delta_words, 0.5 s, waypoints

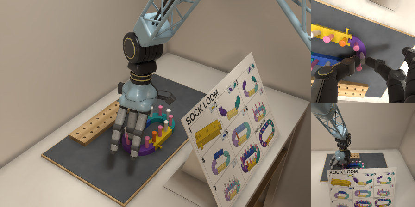R -38 732 851, -6 99 -9, -34 -11 -93, 9, tips 0 -18 175, 30 95 176, 0 14 177, -30 95 176. Base. Camera 823, 1 59 81, 100 -2 0

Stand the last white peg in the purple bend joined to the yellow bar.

R left 2 down 7 away 1 close 9t500510496i500500500m500485494r500500500
